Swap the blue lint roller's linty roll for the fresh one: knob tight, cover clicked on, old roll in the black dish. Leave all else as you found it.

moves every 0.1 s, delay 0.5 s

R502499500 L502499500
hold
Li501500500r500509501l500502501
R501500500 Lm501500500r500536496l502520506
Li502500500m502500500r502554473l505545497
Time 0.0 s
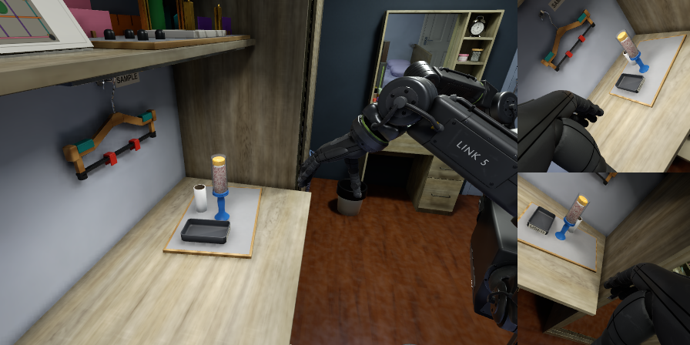C527 R586573457500600500414500552081t513490603i518589604m503590605r489590602l476588586e677553462 L537567369500600500586500448080t513510603i518411604m503410605r489410602l476412586e605561315

Lr502545457l506552473
Lr502521461l504534460
hold
Ll500500487
Lr500500498l501500498
Lr500500498l500500498
Ri501500500r500491501l500498501
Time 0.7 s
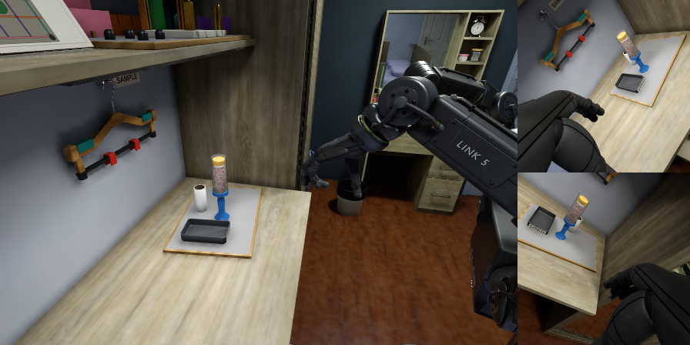C527 R586573457500600500414500552081t513490603i518589604m503590605r489590602l476588586e677553462 L537567369500600500586500448080t513510603i519411604m505410605r491463579l480456583e605561315

Rm501500500r500464495l502480506 Lr500500498l500499498
Ri502500500m502500500r502446473l505455497
Rr502456456l506448473
Rl504466460
hold
Rl500500487
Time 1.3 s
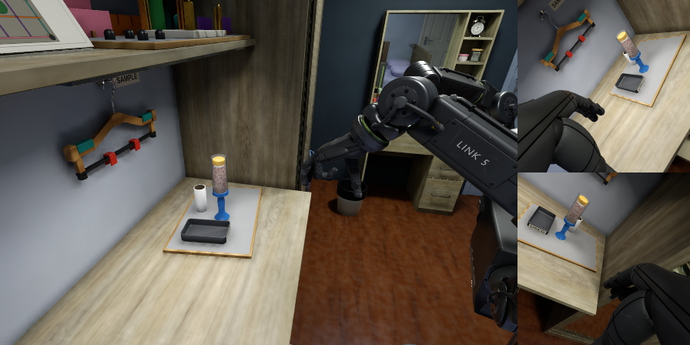C527 R586573457500600500414500552081t513490603i518589604m503590605r489585603l476586587e677553462 L537567369500600500586500448080t513511603i520411604m505410605r491467557l482468551e605561315

Rr500500498l501500498
R502498500r500500498l500500498 L501498500
R502495500l500501498e500496500 L501495500e499496501
R502490500r500500498e500491500 L501490501e499491501
R502485501e500485501 L502485501e500485500
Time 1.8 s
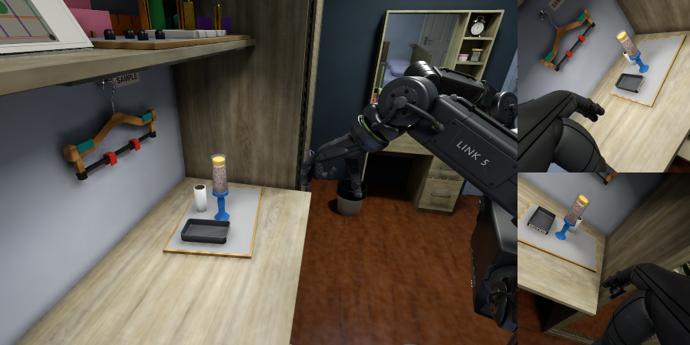C527 R586573457500600500414500552081t513489603i520589604m505590605r491533560l482532553e677553462 L537567369500600500586500448080t513511603i520411604m505410605r491467556l482467550e605561315

R502480501e500480501 L502480500e500480500
R501475500r500500499e499476500 L502475500e500476501
R501470500e498474499 L502470500e499473503
R501467500r500501499e497473499 L502467500e499472504
R502468500e498473500 L501467500e499472504
R502470500e499473500 L501470500e499472502
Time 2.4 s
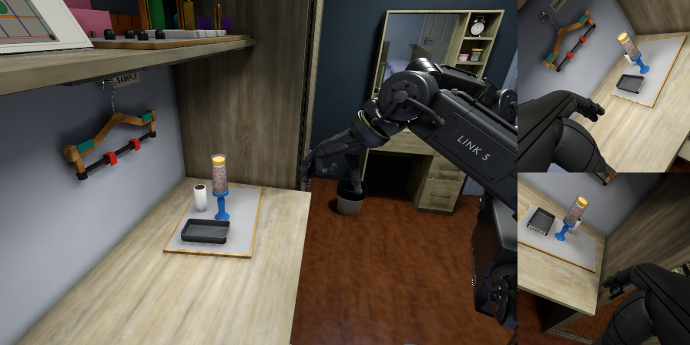C527 R586570457500600500414500551081t513489603i520589604m505590605r491533557l482533550e677550462 L536564369500600500586500448080t513511603i520411604m505410605r491467556l482467550e605559315

R502472501e499473500 L502472500e499473501
R502473501e499473500 L502472500e499473501
R502474500e500473501 L502473500e499473500
R502473500e499473501 L502472501e499473500
R501472500e499473500 L502472501e499472501
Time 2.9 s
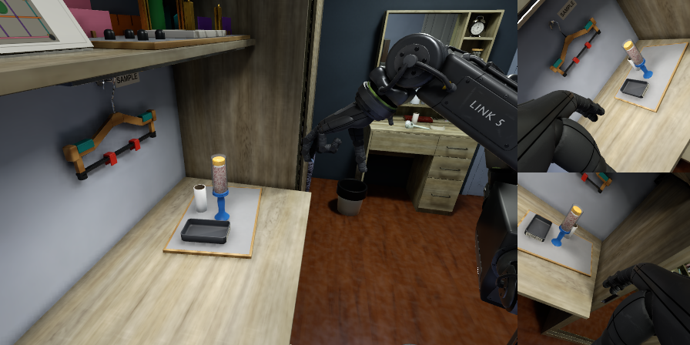C527 R586558457500600500414500551081t513489603i520589604m505590605r491534556l482533550e676540462 L537552369500600500586500448080t513511603i520411604m505410605r491467556l482467550e605548316

R501472500e499473500 L502472500e499473501
R501473500e499473500 L501473500e500473500
R502473500e500473500 L501472500e499473500
R502473501e500473501 L502472500e499473500
R502472501e500473500 L502471500e499473501
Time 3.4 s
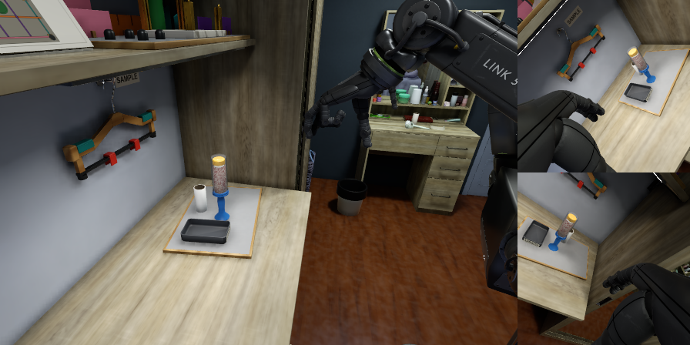C527 R587547457500600500414500551081t513489603i520589604m505590605r491534556l482533550e677529462 L537541369500600500586500448080t513511603i520411604m505410605r491467556l482467550e605536316

R502473501e499473501 L502472500e500473500
R502472500e499473500 L502472500e500472501
R502471500e499473500 L502472500e499473501
R502473500e499473500 L502473501e499473500
R502473500e499473500 L502473501e499473500
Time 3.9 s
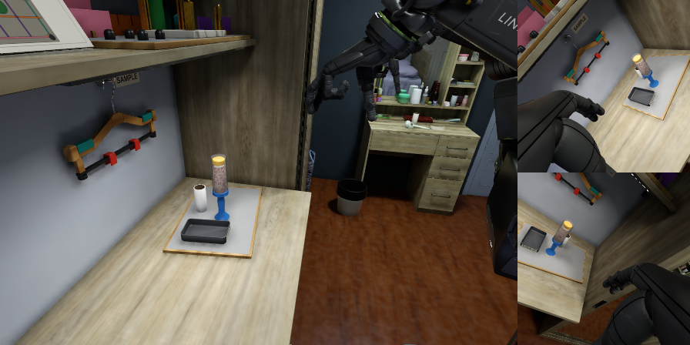C527 R586536457500600500414500551081t513489603i520589604m505590605r491534556l482533550e676517462 L536530369500600500586500448080t513511603i520411604m505410605r491467556l482467550e605525316

R502472500e499473500 L502472501e499473501
R502472500e499473500 L502472500e499473501
R502472500e499473500 L502472500e499473501
R502473500e499473501 L502472500e499473501
R502473500e499473501 L502472500e500473500
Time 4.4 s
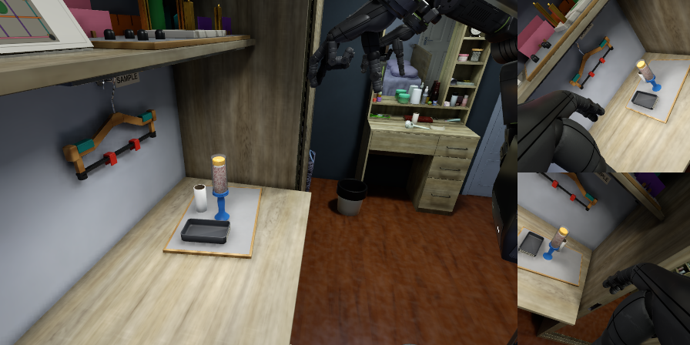C527 R586524457500600500414500551081t513489603i520589604m505590605r491534556l482533550e676506462 L537518369500600500586500448080t513511603i520411604m505410605r491467556l482467550e605514316

R502472501e499473500 L502472500e499472501
R501473501e499473500 L502473500e500473501
R501475501e500473501 L502475500e500474499
R502480500e501474502 L502479500e500475497
R502485500e501480502 L502485500e499482497
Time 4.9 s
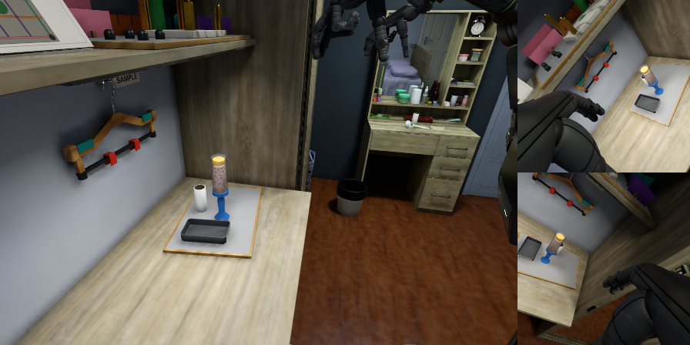C527 R586513457500600500414500551081t513489603i520589604m505590605r491534556l482533550e677495462 L537507369500600500586500448080t513511603i520411604m505410605r491467556l482467550e605503316

Re501488501 L502491501e499489499
L502495501
hold
hold
hold
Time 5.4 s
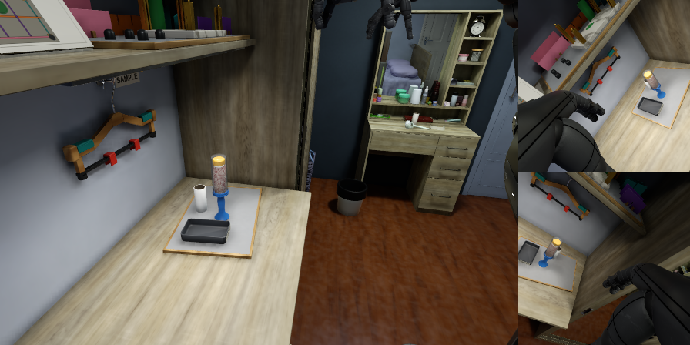C527 R586503457500600500414500552081t513489603i520589604m505590605r491534556l482533550e677483462 L537497369500600500586500448080t513511603i520411604m505410605r491467556l482467550e605491316

R503501501499500501500
R505513504497501503500
R508528508494503506500e516510529
R512544512490504510500e522520547
R515555515487505513500e525531560
R516561517486505514500e524540565
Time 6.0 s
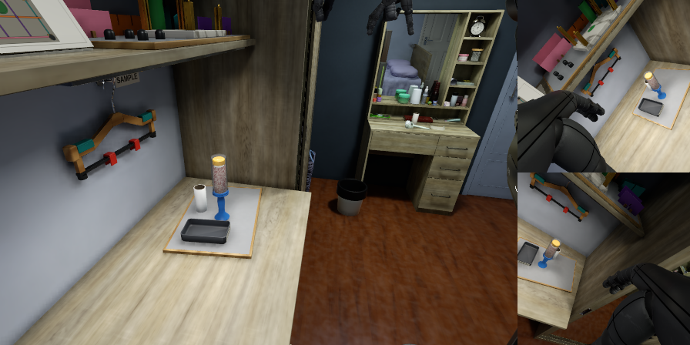C527 R586501457500600500414500552081t513489603i520589604m505590605r491534556l482533550e677480462 L536495369500600500586500448080t513511603i520411604m505410605r491467556l482467550e605489315

R516563516485505514500e522549565
R516564515485505514500e520555561
R516565514485506514500e520560555
R516565514485506514500e522561546
R516565514485506514500
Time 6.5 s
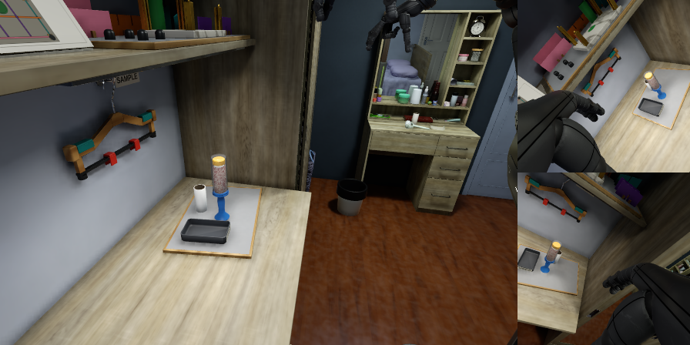C527 R588513460491599491417497555081t513489603i520589604m505590605r491534556l482533550e684486475 L536495369500600500586500448080t513511603i520411604m505410605r491467556l482467550e605489315

R516565514485506514500
R516565514485506514500
R515566514485505514500
R515566513485505514500
R514566511485506514500
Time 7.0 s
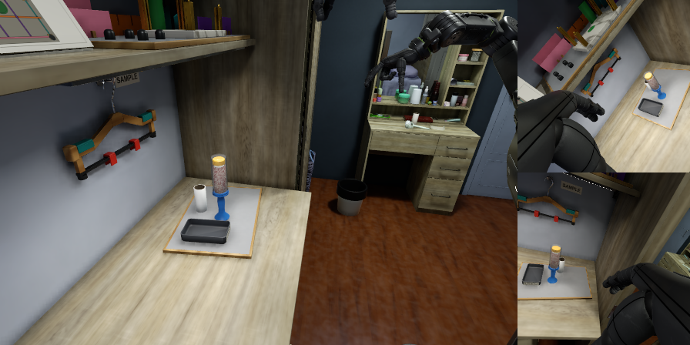C527 R594540466469591472422493563081t513489603i520589604m505590605r491534556l482533550e693508500 L537494370500600500586500448080t513511603i520411604m505410605r491467556l482467550e605489315

R513565506486506515500
R508561495486506514500
R503555482487506514500e491537504 Le498500501
R495545466487505513500e470536506
R488535453487504513500e455544506
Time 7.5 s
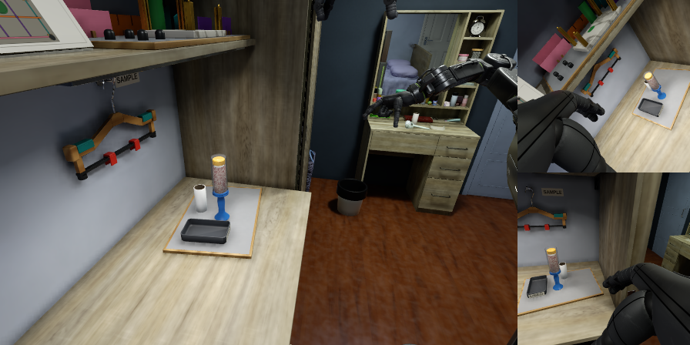C527 R599567472450575457429493570081t513489603i520589604m505590605r491534556l482533550e705534510 L537494370500600500586500448080t513511603i520411604m505410605r491467556l482467550e605489315

R484527443488504512500e444553502
R482521438489504511500e441564494
R482518437489504510500e444573484
R482517439490504510500e452579473
R484516446491504508500e465575467
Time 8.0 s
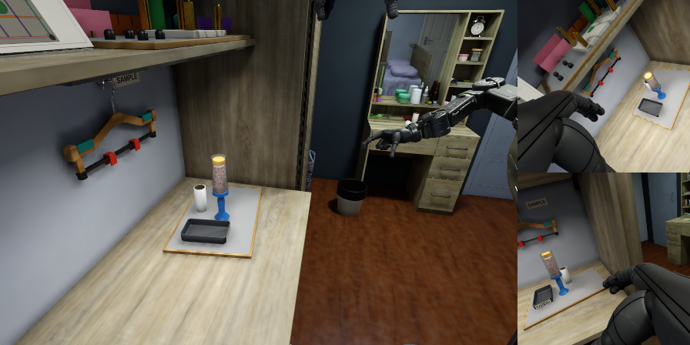C527 R600591469433554449437495577081t513489603i520589604m505590605r491534556l482533550e706552512 L537494370500600500586500448080t513511603i520411604m505410605r491467556l482467550e605489315

R487513456492503507500e477564465
R493508472e489541475
Re496521486
hold
R501500499
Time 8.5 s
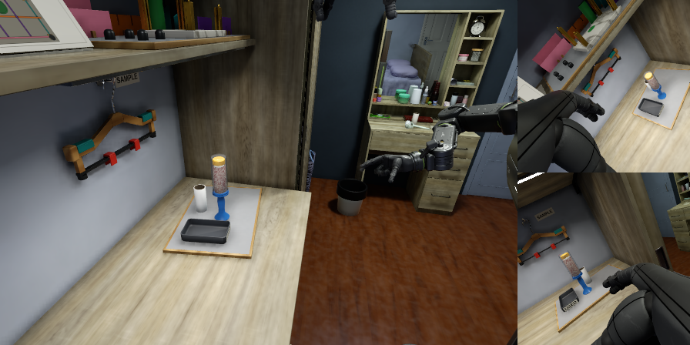C527 R592600445423534446442498581081t513489603i520589604m505590605r491534556l482533550e683577509 L537494370500600500586500448080t513511603i520411604m505410605r491467556l482467550e605488315

R501500500
hold
hold
hold
R502499500
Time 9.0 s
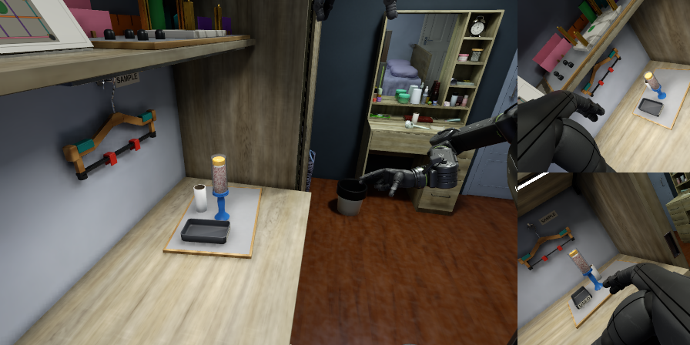C527 R589603433420526446444500583081t513489603i520589604m505590605r491534556l482533550e678594499 L537494369500600500586500448080t513511603i520411604m505410605r491467556l482467550e605488315

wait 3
L501499498
L501500492502499500500
L499502480504496500500
L498505464507493499500
L497510449511491498500
L497518438514490496500
L497529435518490495500
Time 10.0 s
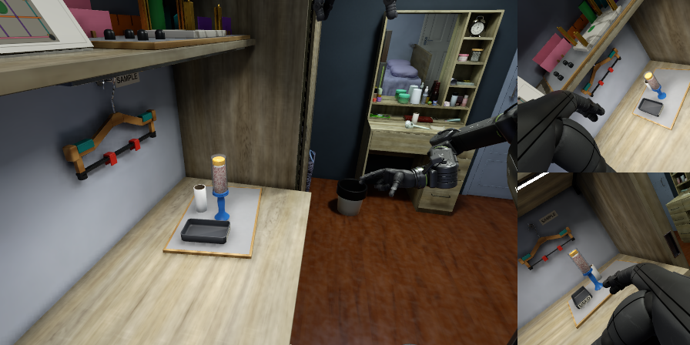C527 R589603433420526446444500583081t513489603i520589604m505590605r491534556l482533550e678594499 L537494369500600500586500448080t513511603i520411604m505410605r491467556l482467550e605488315

L497541439520491493500e504554444
L497554452523494491500e499566447
L496565472523498490500e490577455
L491577496521503490500
L483588522516507492500e465588484
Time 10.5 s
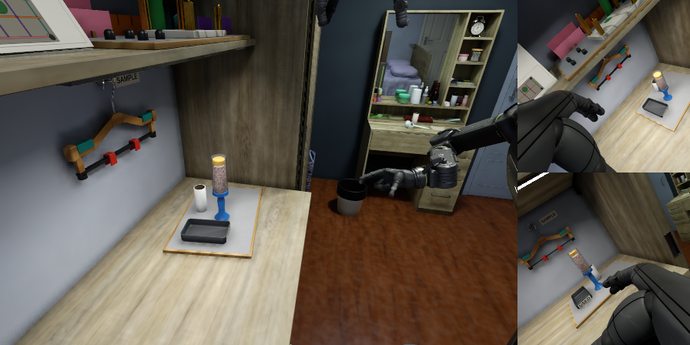C527 R589603434420526446444500583081t513489603i520589604m505590605r491534556l482533550e678594499 L535497355502599512590504457080t513511603i520411604m505410605r491467556l482467550e607495303

L478593552510511495500e452586502
L483589583504516499500e444578523
L495575612499522505500e436567542
L513556631496527512500e436548556
L531536641494531518500e438526568
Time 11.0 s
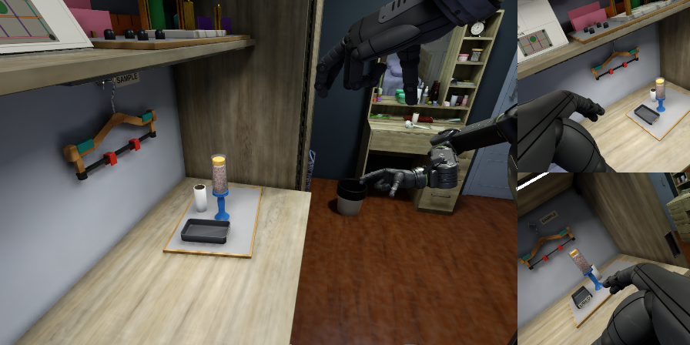C527 R589603433420526446444500583081t513489603i520589604m505590605r491534556l482533550e678594500 L533520337511590543594505465080t513511603i520411604m505410605r491467556l482467550e605524282

L548522637491532522500e444506574
L557518620489531523500e455492569
L556523591486526521500e467484560
Re499500499 L548531561483520517500e478482547
L536536535482514513500e485484536
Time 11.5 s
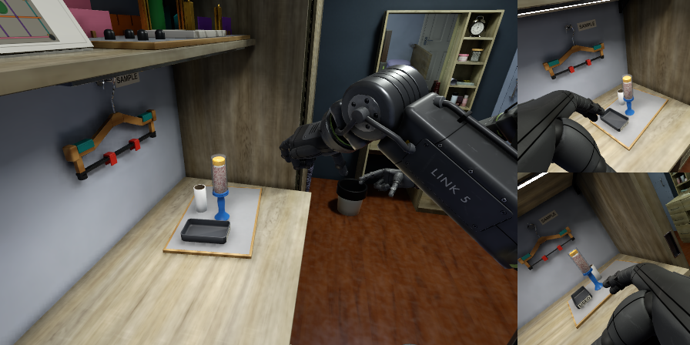C527 R588603433420526446444500583081t513489603i520589604m505590605r491534556l482533550e678594499 L527555370523586545583507444080t513511603i520411604m505410605r491467556l482467550e583555291

Re501499500 L526535518483510510500e491486526
L518529509486507508500e494489520
L512522504489505505500e496492514
L507513502493503503500e498493508
Le499497503
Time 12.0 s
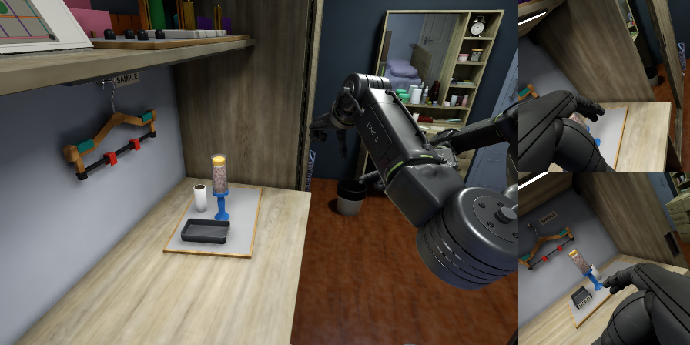C527 R589603434420526446444500583081t513489603i520589604m505590605r491534556l482533550e678595499 L547566416510597521550513414080t513511603i520411604m505410605r491467556l482467550e565554317

hold
hold
hold
hold
hold
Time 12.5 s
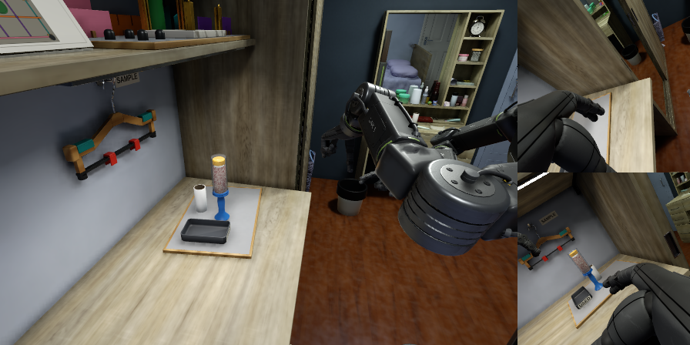C527 R589603433420526446444500583081t513489603i520589604m505590605r491534556l482533550e678594499 L554578421501600501539500408080t513511603i520411604m505410605r491467556l482467550e562549325

L502499500
hold
hold
L502499499
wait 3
B501499501
B505496503
B513491507
B523485512
B531479517
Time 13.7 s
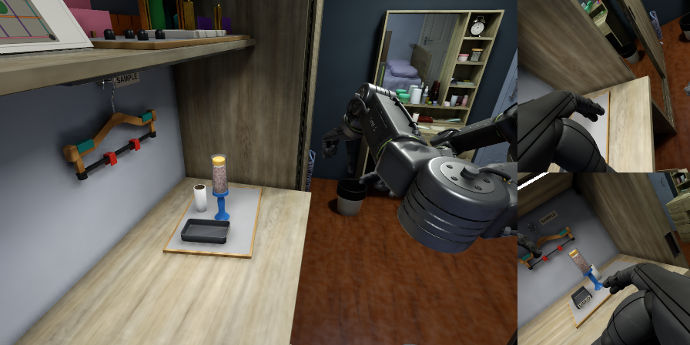C527 R589603433420526446444500583081t513489603i520589604m505590605r491534556l482533550e678595499 L554578421500600500539500408080t513511603i520411604m505410605r491467556l482467550e562548326

B538474522
L500500503 B544470525
B549467528
B553465530
B556463531
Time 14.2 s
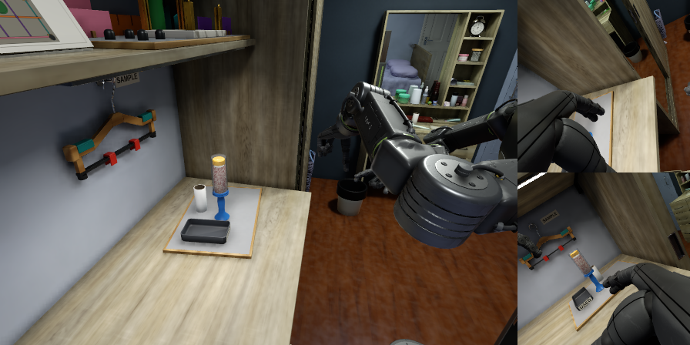C527 R584603438421526444442500581081t513489603i520589604m505590605r491534556l482533550e673594505 L550578424500600500541500409080t513511603i520411604m505410605r491467556l482467550e560549329

B558462532
B557463532
B556464531
B553465529
B548467527
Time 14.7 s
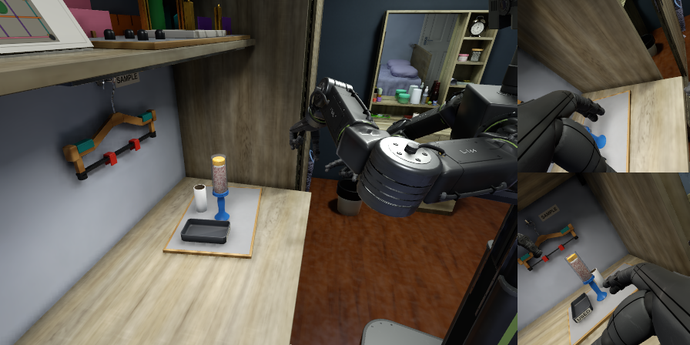C527 R565603456428526436434500575081t513489603i520589604m505590605r491534556l482533550e648594530 L533578440500600500550500414080t513511603i520411604m505410605r491467556l482467550e553549344

B542471524
B536476521
B529481517
B521486512
B513491507
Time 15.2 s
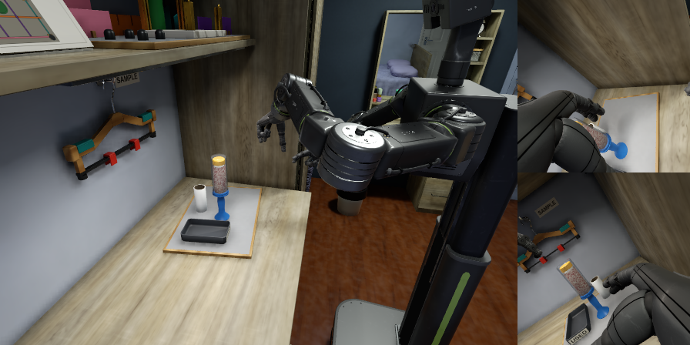C527 R541603475436526428426500567081t513489603i520589604m505590605r491534556l482533550e615595558 L510578454500600500560500420080t513511603i520411604m505410605r491467556l482467550e542548362

hold
hold
hold
hold
hold
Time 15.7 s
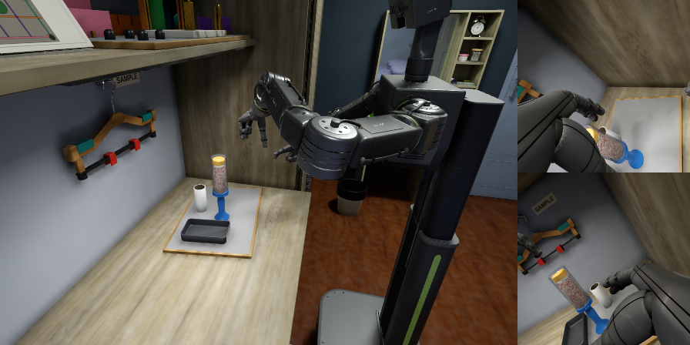C527 R527603483440526424421500562081t513489603i520589604m505590605r491534556l482533550e593595572 L498578461501600500565499424080t513511603i520411604m505410605r491467556l482467550e534548371

hold
hold
hold
hold
hold
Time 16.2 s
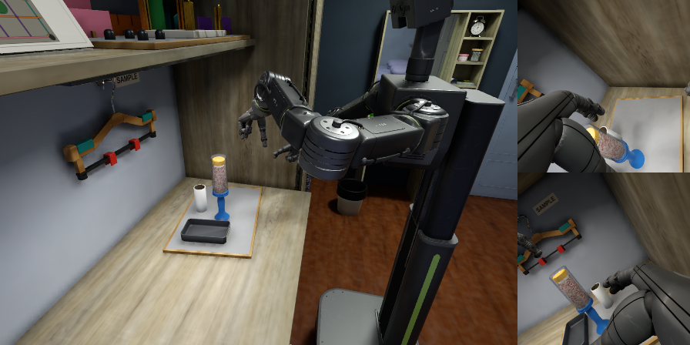C527 R527603483440526424421500562081t513489603i520589604m505590605r491534556l482533550e592595573 L498578461500600500565500424080t513511603i520411604m505410605r491467556l482467550e534548372

hold
R493510501t500501500i500497501m500499500e506508497 L488502503t500499500i500503501m500501500
R484521502t500506501i500491501m500493500e511517492 L473505506t500495501i500506501m500505500
R473535503t500511501i500486501m500488500e517527485 L455508509t500496501
R466545504t500515501i500488500m500488500e518533479 L444511512t500496501m500505500
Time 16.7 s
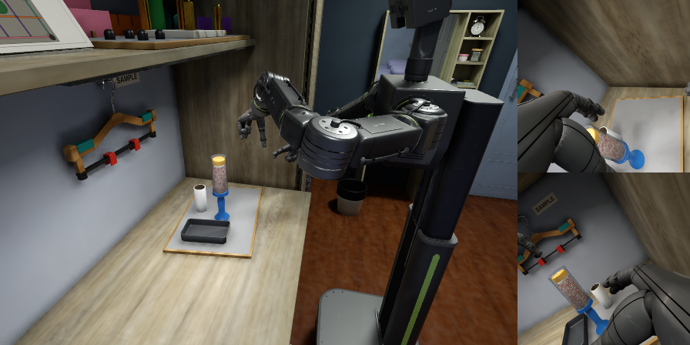C527 R527603483440526424421500562081t513489603i520589604m505590605r491534556l482533550e592595573 L498578461500600500565500424080t513511603i520411604m505410605r491467556l482467550e534548372

R461551504t500512500i500496500m500488500e518536472 L439513512500499501500t500489502i500503501m500503501r500499499l500500499
R460553504t500510501i500497500m500496500r500500499l500500499e516537466 L442516512t500498500i501500500m500502500l500501500
R460551502t500502500r500499500l501500500e514537460 L456520509i500499500l500501500
R463548499t500506500m500498500r500499500e510535455 L472523505l500500501
R468538492t501518498i500493500m500490499r500500498l500500499e503530453 L486518502r500500501
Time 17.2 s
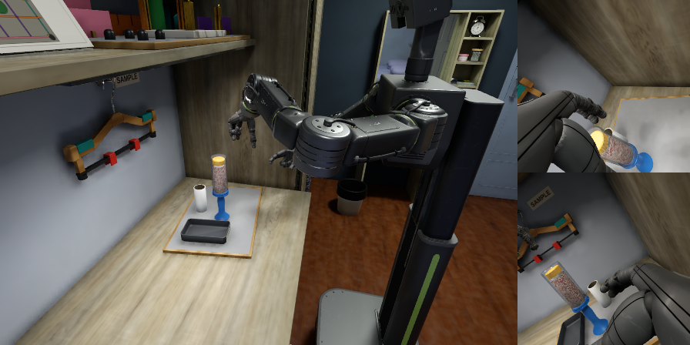C527 R521611484440526424421500562069t513497604i520577606m505581605r491534556l482533550e594599571 L488580463501600500565499424078t513507604i520417605m505415605r491467556l482467550e532549376

R474527486t500502500i500498500m500498500r500501500l500499500e498523456
R483515487t500494500l500499500e496514469 L499503500i500501500
Ri500502500r500500501l500500501e496506483
hold
R500500500i500501500
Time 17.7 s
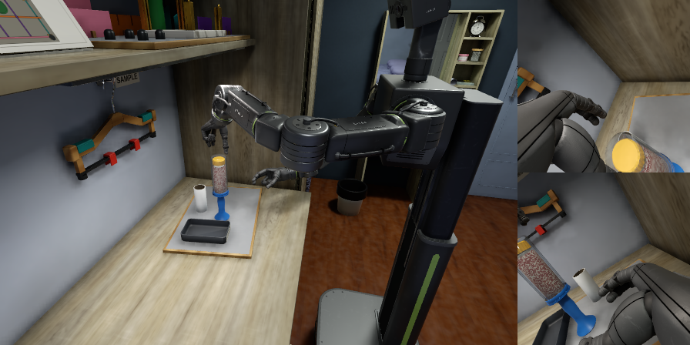C527 R503631484441525424421500561051t513510605i520573606m505573605r492533555l482533550e601614557 L468587467501600500565499424074t513504604i520416606m505417605r491466555l482468550e526552388

hold
hold
L503506499t500494500i500504500m500505500
L505514497
L506521497t500494500i500504500m500505500
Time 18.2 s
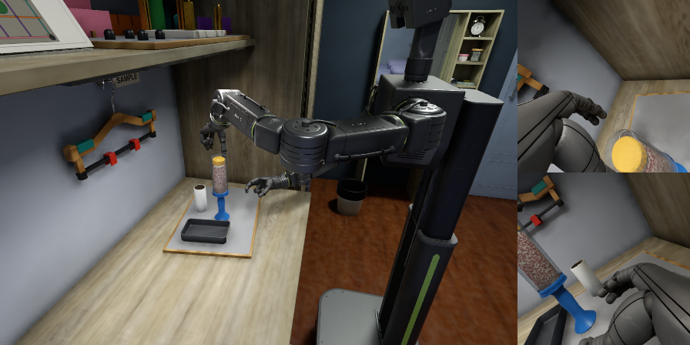C527 R498637480440526424421500562051t513507605i520571606m505572605r492534555l482533550e600620546 L467589467500600500566500424074t513504604i520417606m505417605r492466556l482467551e526554389

L506523497t500495500i500504500m500505500
L505521498t500494500i500504500m500505500
L503517499t500494500i500504500m500505500
Lt500495500i500504500m500505500
Lt500495500i500504500m500505500
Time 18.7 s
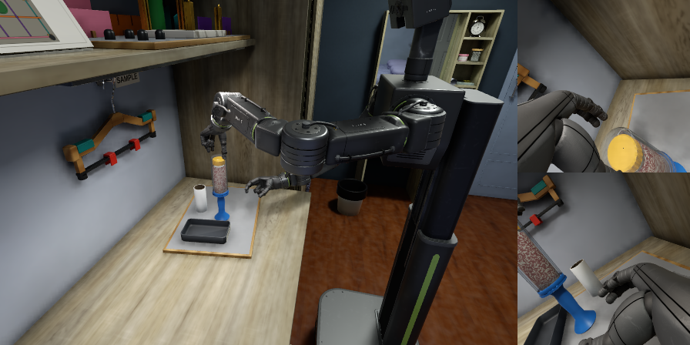C527 R498637480440526424421500562052t513507605i520571606m505572605r492534555l482533550e600620546 L468592466500600500566500425065t513499604i520421606m505422605r492466556l482467551e526555388

Lt499500500i500504500m501500500
Li500504500m500499500
Lt500497500i500501500m500502500
Lt501490500i500502500m500505500r500500498l501500498
Lt501485499i500504500m500507499
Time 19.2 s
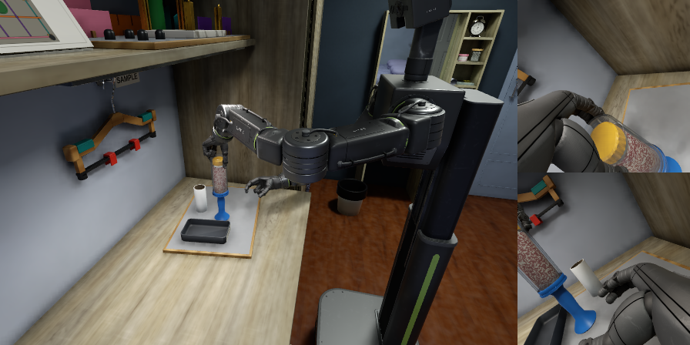C527 R498637480440526424421500562052t513507605i520571606m505572605r492534555l482533550e600620546 L469599466500600500566500424052t513492604i520427606m505428605r492466556l482467551e527558387

Lt501485499i500506500m500507499r500500497
Li499507500m500508499l501500498
Lr500500498
Lr500500498l501500498
L502494501500501500500r500500498l500500498
L504484501500502500500
L510476501500503500500r500500498l500500498
L519475502500505500500
L532480504500508500500
L545488505500510500500r500499498l500499499e506494485
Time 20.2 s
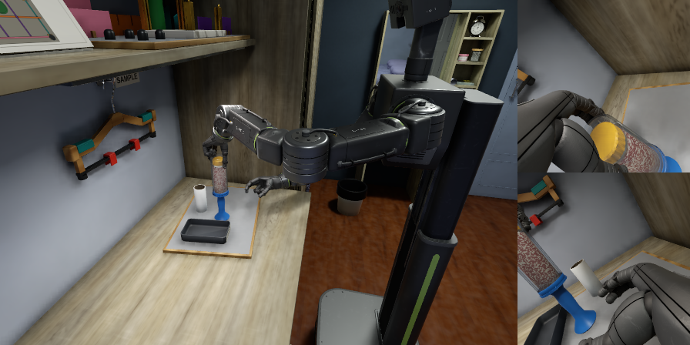C527 R498637480440526424421500562052t513507605i520571606m505572605r492534555l482533550e600620546 L469599466500600500566500425049t513491605i520429606m505429605r492466552l483467547e527558387

L549498506500511500500
L546507505500510500500
L535516504500509500500
L522523503500507499500r500499499l500499499
L511523502
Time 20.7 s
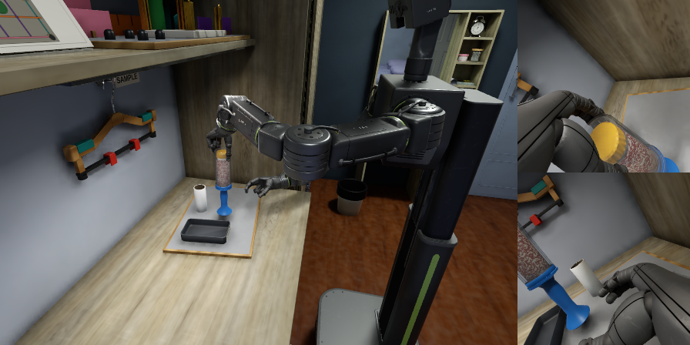C527 R497637480440526424421500562052t513507605i520571606m505572605r492534555l482533550e600620546 L474592466500600500561500421049t513491605i520429606m505429606r492466550l482467545e527556385

hold
L503506500500501500500
hold
L502500500
hold
